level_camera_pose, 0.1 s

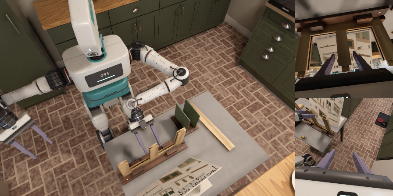R -488 819 285, 44 84 -32, -62 2 -79, 74. L 10 979 342, 41 55 -72, 87 0 50, 74. Base. Camera 1171, -2 83 56, 100 2 0
R378705321544584468438502421074 L503745335541555428587500550074 B500500500

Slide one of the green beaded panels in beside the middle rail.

hold
